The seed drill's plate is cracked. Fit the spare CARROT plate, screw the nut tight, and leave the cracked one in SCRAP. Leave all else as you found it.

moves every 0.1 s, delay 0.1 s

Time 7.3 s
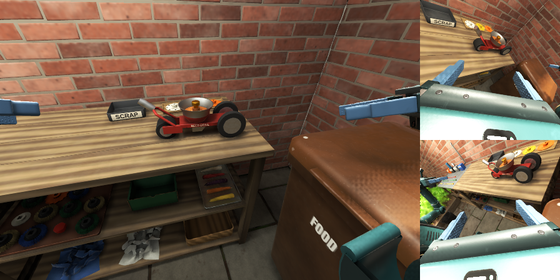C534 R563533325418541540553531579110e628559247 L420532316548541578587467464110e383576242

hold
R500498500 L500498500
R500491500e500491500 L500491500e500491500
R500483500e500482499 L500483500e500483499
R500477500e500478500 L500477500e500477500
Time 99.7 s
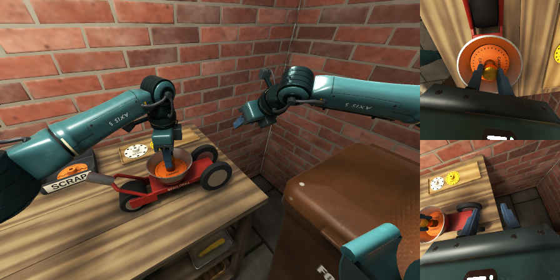C534 R526566370468573560589500546047e611529304 L470587346500600500498500600030e425545288

L500500500499555501500
L500500500499555501500
L500500500498555501500
L500500500498555502500
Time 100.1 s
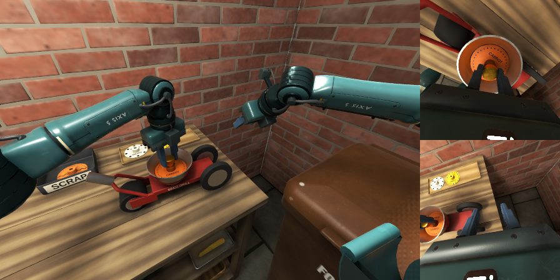C534 R526566370468573560589500546047e611529304 L470587346501600501572499569030e424543287

L500500500499556502500
L500500500499556502500
L500500499499555502500
L499500500499555502500
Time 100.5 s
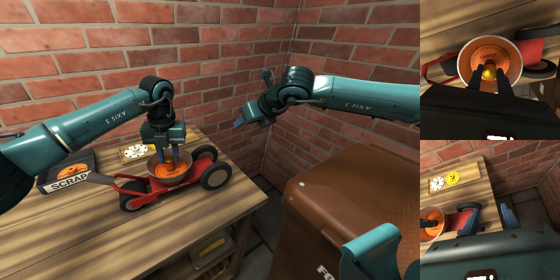C534 R526566370468573560589500546047e611529304 L470587346501600500600499493030e424542287

L499500500500555502500
L499500500500555502500
L499500500500556502500
L499500500500555502500
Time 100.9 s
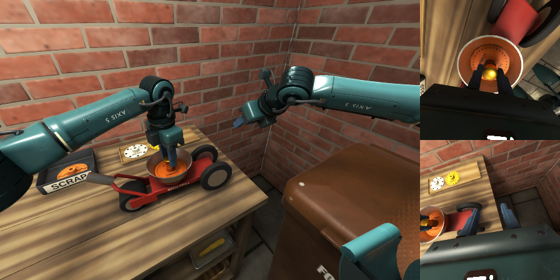C534 R526566370468573560589500546047e611529303 L470587346501600499563499422030e424541287

L499500500500555501500e500503501
L499500500500555501500
L499500500500555501500
L499500500499555501500
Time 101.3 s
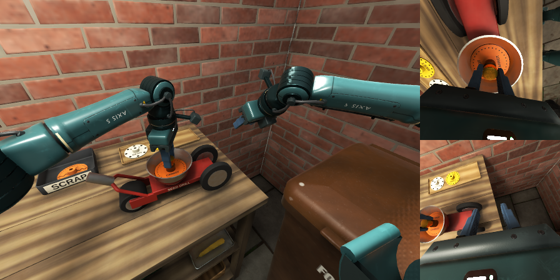C534 R525566370468573560589500546047e611529304 L470587346500600500485500401030e424541287

L499500500499555501500
L499500500499555501500
L499500500499555502500
L499500500499555502500
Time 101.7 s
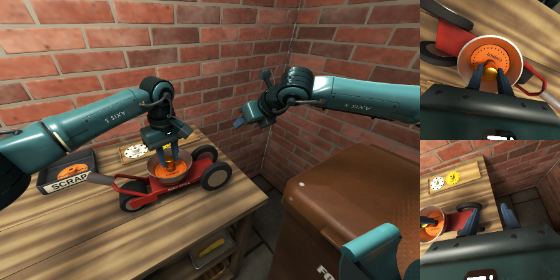C534 R526566370468573560589500546047e611529304 L470587346501600500417501444030e424541287

L499500500499555502500
L499500500499556502500
L499500500499552502500
L499500500500532502500
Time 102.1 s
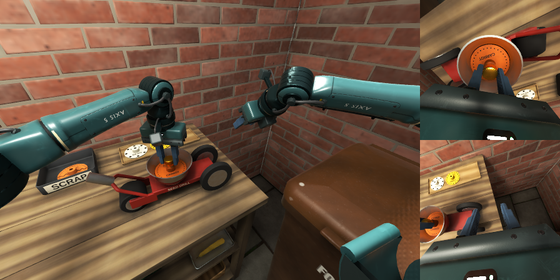C534 R526566370468573560589500546047e611529304 L470587346501600500403501524030e423540287

L499500500500511502500
hold
hold
L500500500501491501510
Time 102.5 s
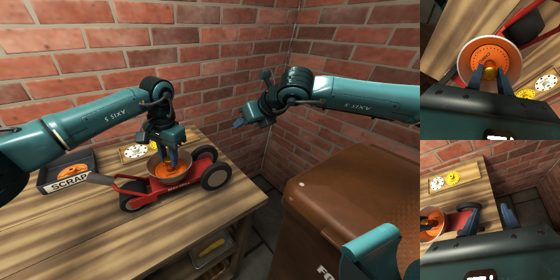C534 R526566370468573560589500546047e611529303 L470587346501600499414501550030e424539287

L500500500501480501509
L500500500501465501500
L500500500501452500500
L500500500501447500500
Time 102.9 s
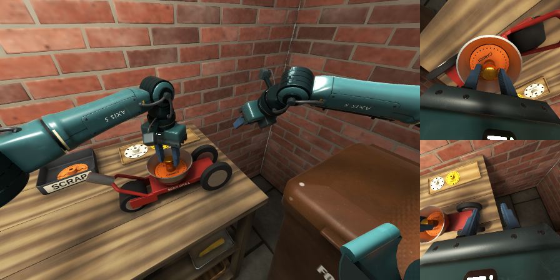C534 R526566370468573560589500546047e611529304 L470587346500600500403500522039e424539287

L500500500500446500500
L501500500500446499500
L501500500501446499500e500505500
L500500500501446500500
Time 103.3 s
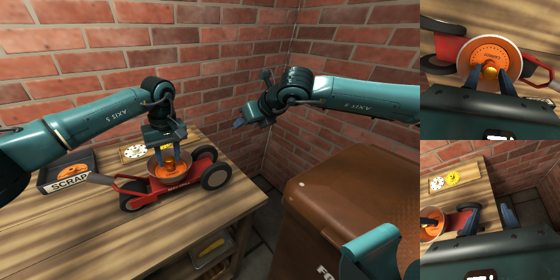C534 R526566370468573560589500546047e611529303 L470587346500600499416499445039e424540287

L500500500501446500500
L500499500501445499500
L500500500501445499500
L500501500501446499500
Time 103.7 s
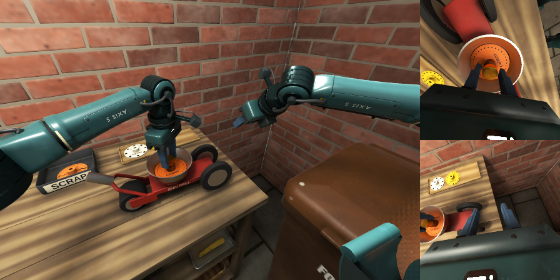C534 R526565370468573560589500546047e611529304 L470587346500600500483500401039e424540287

L500501500501446500500
L500500500501446500500
L500499500501446499500
L500500500501446499500
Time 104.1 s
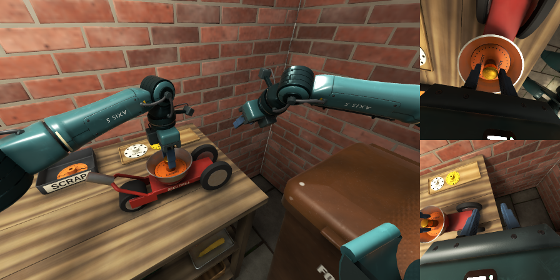C534 R526565370468573560589500546047e611529304 L470587346499600500560500420039e424541287

L500500500501445500500
L500500500501446500500
Re500500500 L500500500501446499500e501506500
L500500500501445499500
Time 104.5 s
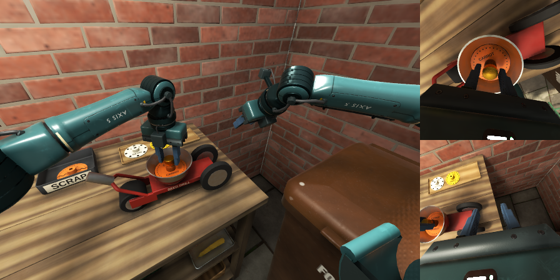C534 R526565370468573560589500546047e611529303 L470587346499600500599501489039e424541287

L500500500500446499500
L500500500500446500500
L500500500501445500500
L501500500501446500500
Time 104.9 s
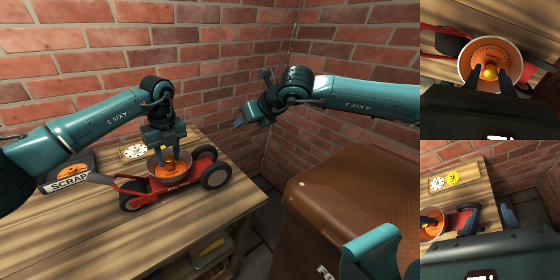C534 R526566370468573560589500546047e611529304 L470587346500600499576501565039e425543287

L500500500501446499500
L500500500501445499500
L500500500501445500500
L500500499500446500500
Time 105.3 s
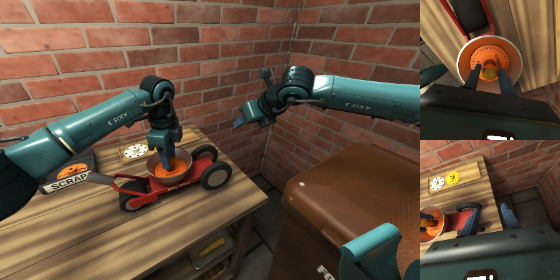C534 R526566370468573560589500546047e611529304 L470587346500600500504500600039e425544287

L500500499500449499500
L500500500501468499500
hold
L500500500500499500500
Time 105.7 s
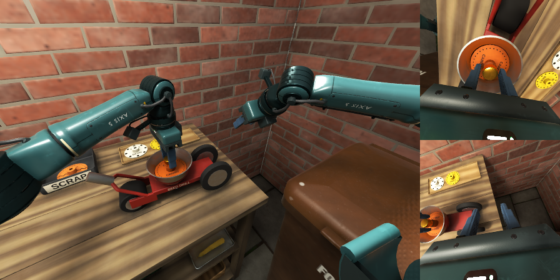C534 R526565370468573560589500546047e611529304 L470587346500600500440500580039e425545287

hold
L500500500500501500461
L500500500500505500500
L500500500500512500500
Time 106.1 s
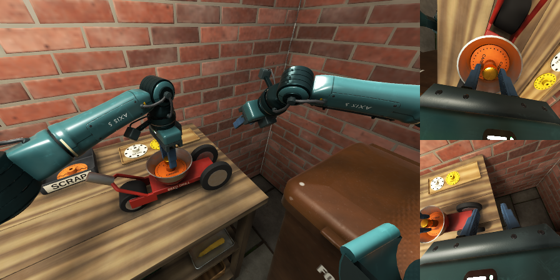C534 R526565370468573560589500546047e611529304 L470587346500600500441500580039e425545287

L500500500499529501500
L500500500499546501500
L500500500499553500500
L500500500499555500500
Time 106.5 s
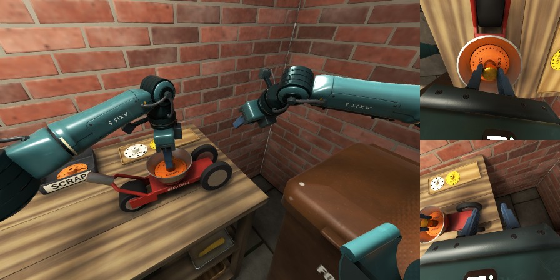C534 R526565370468573560589500546047e611529303 L470587346500600500487500599031e425544287

L500500500499555501500
L500500500499555501500
L500500499498555501500e501500500
L500500499498556501500
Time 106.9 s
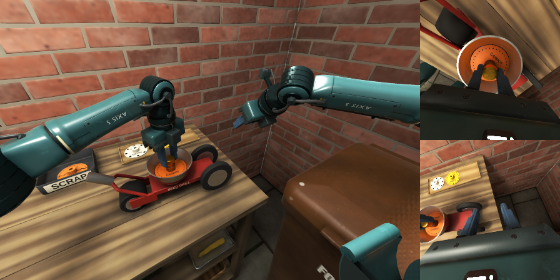C534 R526565370468573560589500546047e611529304 L470587346500600501564499577030e424543287

L500500499498556501500
L500500499498555502500
L500500499499555502500
L500500499499555502500
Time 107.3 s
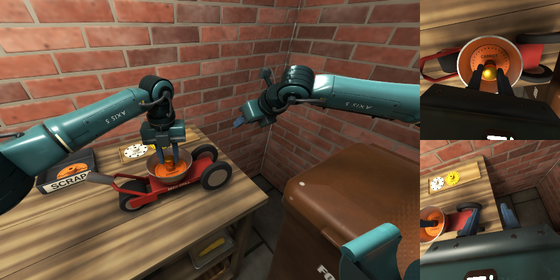C534 R526565370468573560589500546047e611529303 L470587346501600500600499504030e424542287

L499500499499555502500
L499500499499555502500
L499500499500555502500
L499500499500555502500
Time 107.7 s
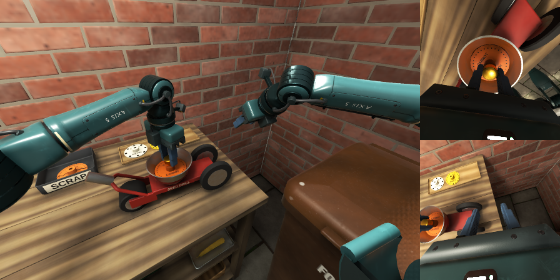C534 R525565370468573560589500546047e611529303 L470587346501600499571499429030e424541287

L499500500500556502500
L499500500500556502500
L499500500500555501500
L499500500500554501500
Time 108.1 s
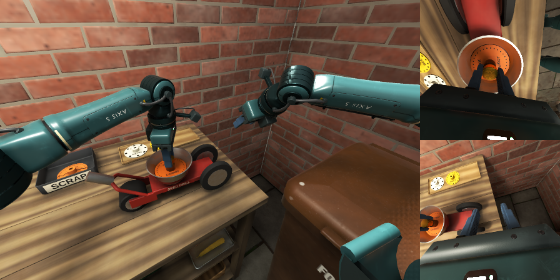C534 R525565370468573560589500546047e611529304 L470587346500600499495499400030e424540287

L499500500499555501500
L499500500499555501500
L499500500499555501500
L499500500499556502500
